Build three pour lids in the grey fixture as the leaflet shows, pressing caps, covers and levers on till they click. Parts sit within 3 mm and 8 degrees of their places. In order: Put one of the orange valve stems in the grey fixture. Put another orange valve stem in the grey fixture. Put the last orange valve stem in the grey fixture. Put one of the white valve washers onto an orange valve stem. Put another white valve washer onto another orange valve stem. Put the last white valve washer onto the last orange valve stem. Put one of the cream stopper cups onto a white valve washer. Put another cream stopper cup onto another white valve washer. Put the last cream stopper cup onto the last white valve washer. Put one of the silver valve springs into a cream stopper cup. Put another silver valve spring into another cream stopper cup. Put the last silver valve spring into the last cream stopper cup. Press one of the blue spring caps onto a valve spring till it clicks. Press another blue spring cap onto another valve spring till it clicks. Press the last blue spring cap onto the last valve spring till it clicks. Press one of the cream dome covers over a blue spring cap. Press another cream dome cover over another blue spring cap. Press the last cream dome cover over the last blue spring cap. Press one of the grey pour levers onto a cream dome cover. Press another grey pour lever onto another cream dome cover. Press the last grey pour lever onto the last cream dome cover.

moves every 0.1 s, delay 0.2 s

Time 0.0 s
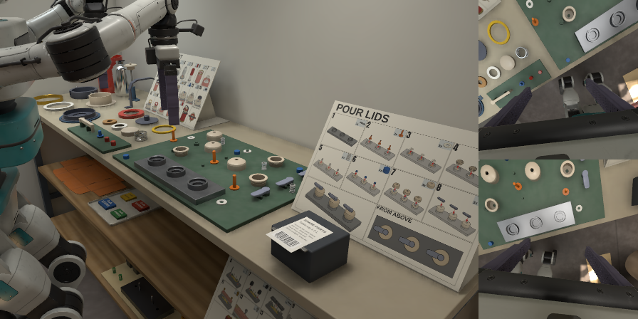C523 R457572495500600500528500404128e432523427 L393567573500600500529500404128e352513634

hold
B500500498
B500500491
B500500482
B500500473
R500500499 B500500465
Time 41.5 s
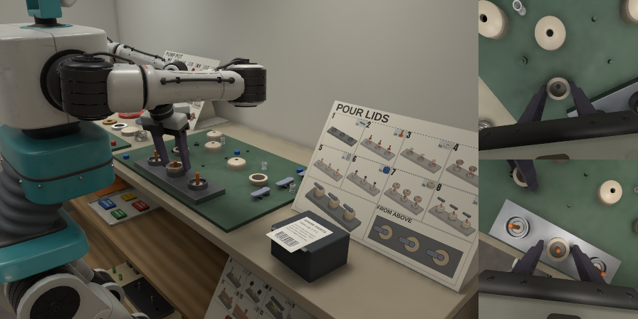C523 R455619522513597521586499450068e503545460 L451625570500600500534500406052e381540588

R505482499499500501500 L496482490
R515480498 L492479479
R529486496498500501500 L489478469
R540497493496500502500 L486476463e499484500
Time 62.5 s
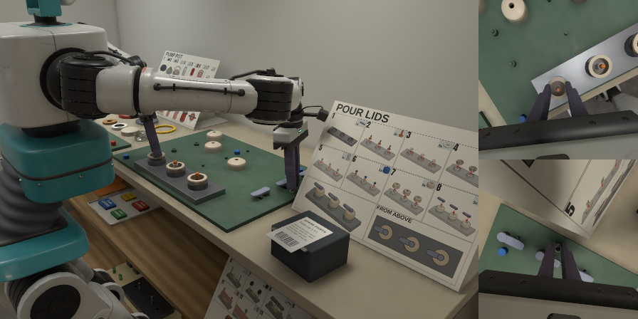C523 R537624498508600496450500414014e512545430 L436615542517598506534500406034e373535590

R474480500500494500500 L478494515499500503500
R462482500499491500500 L469502521498500505500
R455486501499489501500 L464510524498500506500e460502501
R452489501499488501500 L463514525498500507500e459502500
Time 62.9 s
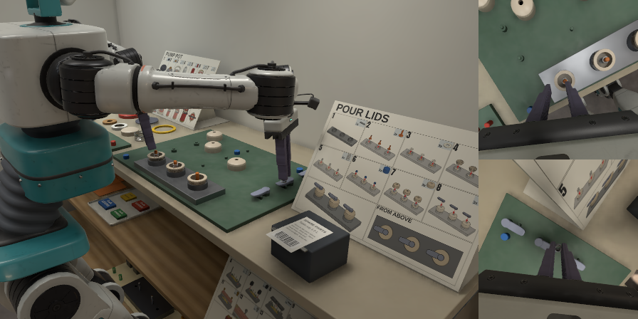C523 R529616498509600497456501410014e513541427 L430611547514599505534500406034e366532591

R452490501500487501500 L464513525498500507500
R451491501500487501500 L468511522499500506500
R451492501499487501500 L473510518499500505500
R451491501499488501500 L480508514
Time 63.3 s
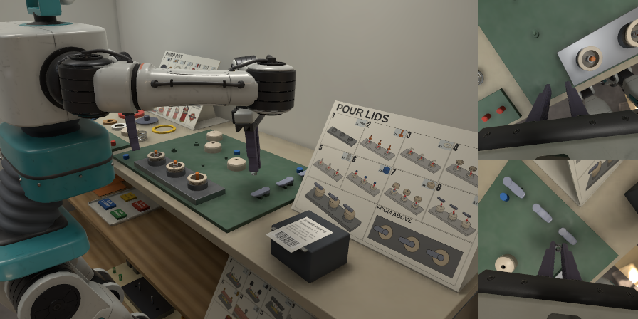C523 R508611499509600498474501403014e513539426 L414617557504600501534500406034e348534591

R453491500500489501500 L486505510500500502500
R458492500500490500500e499494516 L493502505
R465493500500492500500e498494515 L498501501
R473495500499494501500e498497512
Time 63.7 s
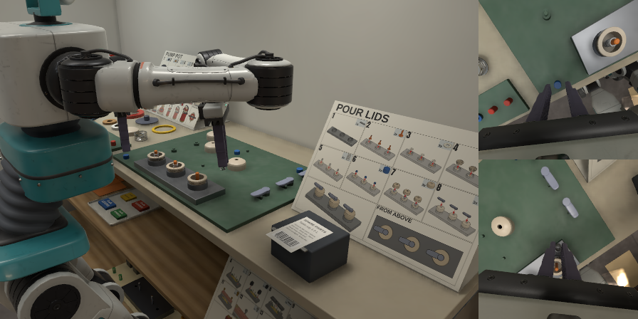C523 R487607499510600500492500400014e513538431 L406620563501600500534500406034e338536589

R481497500499496501500e498499511
R491499501e499499506
hold
R500500500
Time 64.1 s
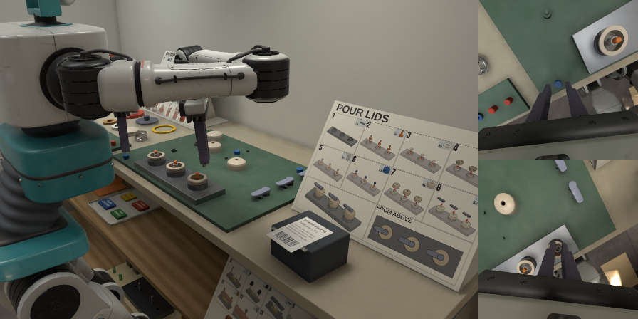C523 R477605500509600499500499400014e512536437 L406620563500600501534500406034e338536589

hold
R500500500
hold
R497502500 L500504500
R490505500 L500513500
R488509500 L500518500
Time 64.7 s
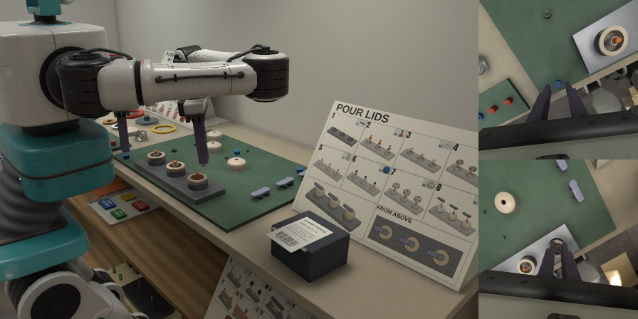C523 R477605500509600499500499400014e512536437 L406620563500600501534500406034e338536589

R491513500 L500518500
R495515499 L500513499
R498515500
R499515500
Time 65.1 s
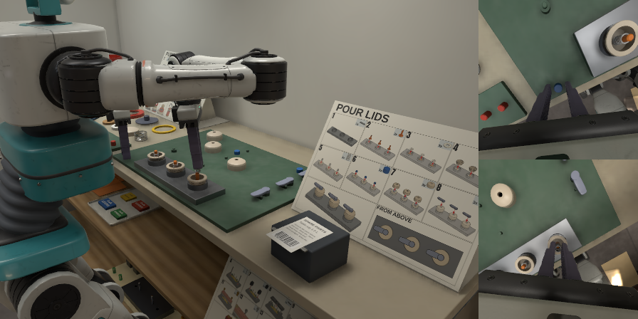C523 R472609500509600499500499400014e511538440 L406627563500600500534500406034e339538590

R500513500501500500500 L500500501
R500509500
R500504500 L500500500
hold
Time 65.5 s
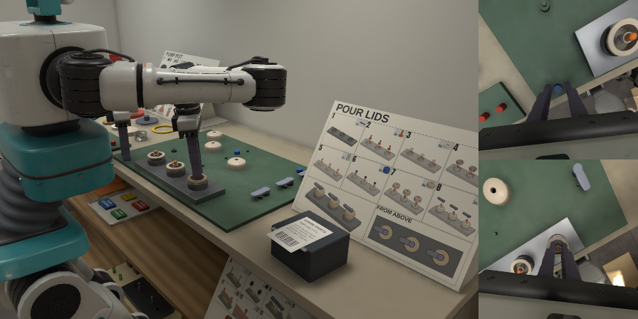C523 R472615500509600500500500400014e511541440 L406628563500600501534500406034e339538590

hold
R500500500500500500512 L500500500499500500475
hold
hold
hold
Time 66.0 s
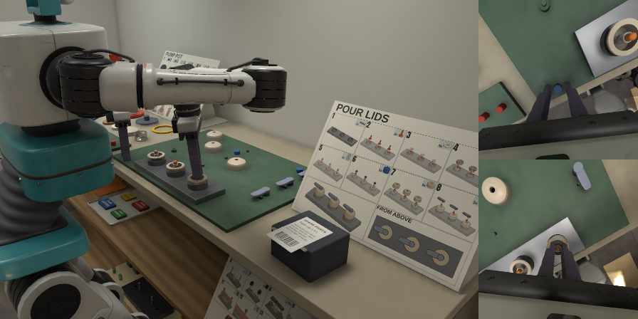C523 R472616500509600500500500400014e511542440 L406628563500600500534500406034e339538590

hold
hold
R500496500 L501496499
R500488500 L504489498
R507485503500499500500 L511484494
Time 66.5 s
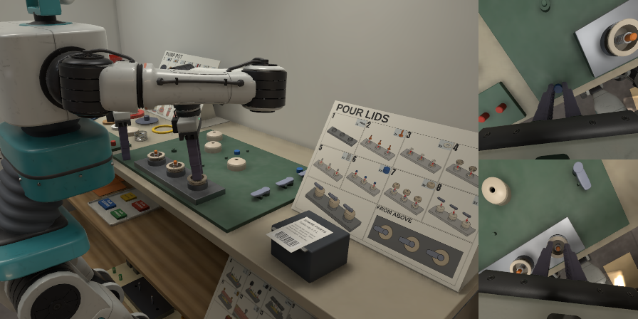C523 R472616500509600500500500400026e511542440 L406628563500600500534500406019e339538590

R520488508500496499500 L520483489
R532494513500493498500e501495497 L530482484e539490506
R540501517500491498500e501496496 L537482481e549488504
R543505519500489498500 L540482479
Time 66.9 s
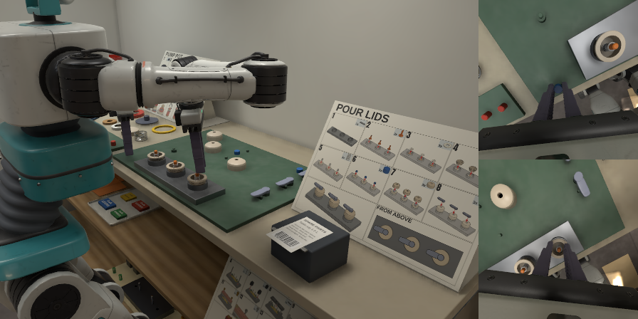C523 R476611501510600500503500400026e511539439 L411622560501600500534500406019e344537591

R545505520501488497500 L540482478
R545506520501487496500 L537484479
R544507520501487497500 L533486481
R544507519502487497500 L527488486
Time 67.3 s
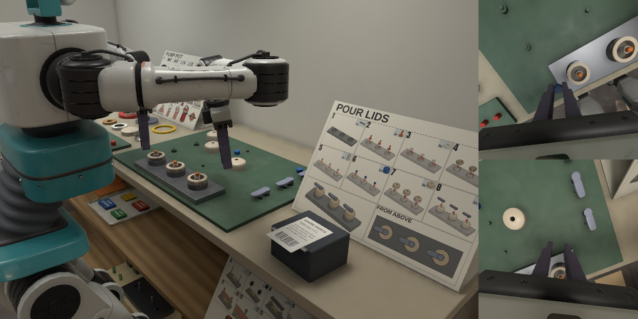C523 R494612509513599502518500402026e512538437 L428614551500600500534500406019e366532591

R544507519502486496500 L519491490
R544506520502486496500 L512495494
R544506521502487497500
R544506520502488497500
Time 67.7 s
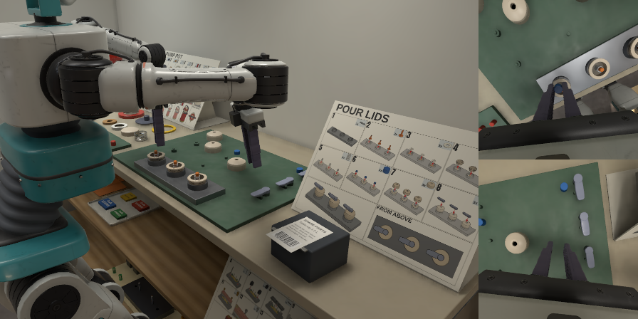C523 R512614516515599506535500406026e511540439 L439609545500600500534500406019e379530588

R543506520502488497500
R540506518502489497500
R535506516502491498500 L500500500501500500500
R528504514502493498500
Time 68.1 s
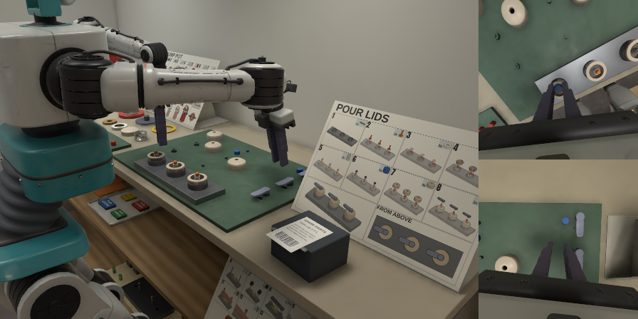C523 R533617525518598511555500416026e510542444 L441608544500600500534500406019e381530588

R520503511502495498500
R511502506
R505501503
hold
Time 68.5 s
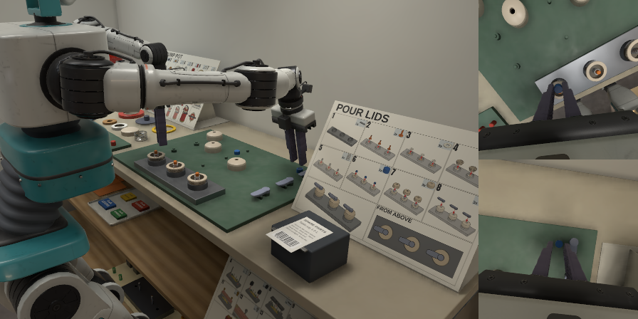C523 R546619531518597515564500423026e507544451 L441608544500600501534501406019e381530588

hold
hold
L494503497
L488506495
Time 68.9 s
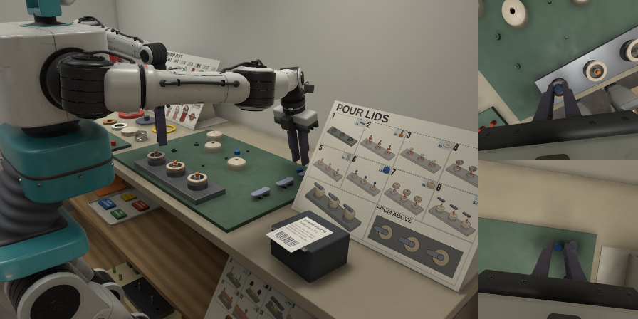C523 R547620532518597516564500423026e507544452 L441608544500600501534501406019e381530588

L487510496e492501503
L491514497
L496514498
L498512499
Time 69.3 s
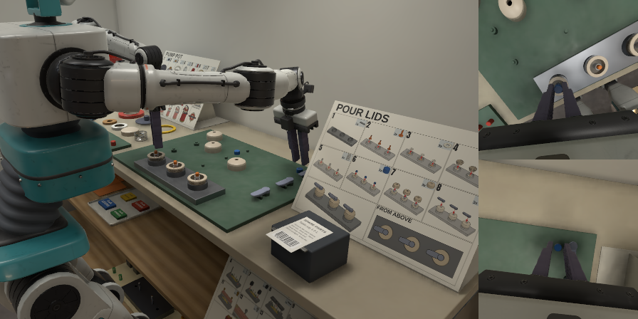C523 R547620532519597516564500423026e507544452 L437611542501600501534501406019e379531588

L500506500
L500502500
hold
R500500500
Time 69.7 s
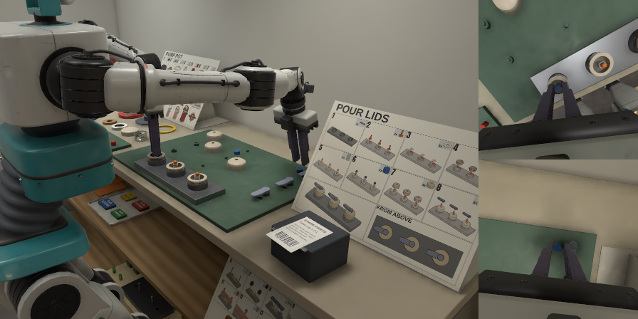C523 R547620532519597516564500423026e507544452 L436615542500600501534501406019e379533589

L500502500
L500507500
L499512500
L499512500
L499511500
